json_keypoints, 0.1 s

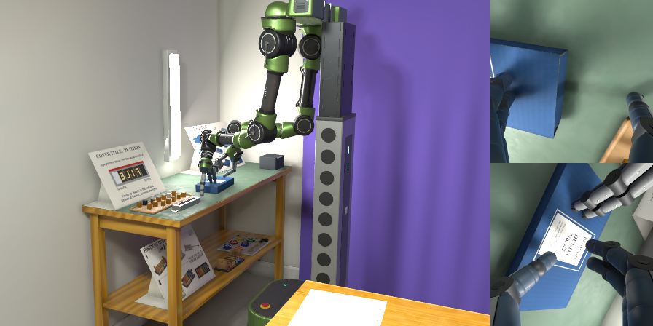R 472 -39 81, 42 39 -82, 60 55 58, 34, tips 0 -26 146, 12 25 147, -12 25 147. L 472 104 34, 4 -19 -98, -11 98 -19, 126, tips 0 75 146, 12 -74 146, -12 -74 146. Base. Camera -692 2249 618, 40 -90 -19, -91 -41 1
{"right": {"points": [421.5, -86.4, 179.5, 456.1, -54.3, 65.9, 488.4, -24.6, 96.9], "thumb": [0.0, -26.1, 145.5], "index": [11.5, 24.8, 146.9], "middle": [-11.5, 24.7, 146.7]}, "left": {"points": [467.7, 126.1, 152.1, 463.9, 174.8, 20.3, 480.0, 32.3, 48.2], "thumb": [0.0, 75.0, 145.6], "index": [11.5, -74.1, 145.8], "middle": [-11.5, -74.3, 146.4]}, "base": [0.0, 0.0, 0.000]}

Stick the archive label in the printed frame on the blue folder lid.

{"right": {"points": [444.5, -112.3, 177.3, 462.2, -69.4, 63.3, 479.2, -28.5, 94.2], "thumb": [0.0, -26.2, 145.7], "index": [11.5, 24.6, 146.9], "middle": [-11.5, 24.9, 146.6]}, "left": {"points": [466.1, 121.5, 143.3, 460.8, 172.6, 15.0, 475.3, 37.4, 34.0], "thumb": [0.0, 74.3, 145.5], "index": [11.5, -62.8, 149.4], "middle": [-11.5, -65.3, 149.4]}, "base": [0.0, -0.1, 0.000]}
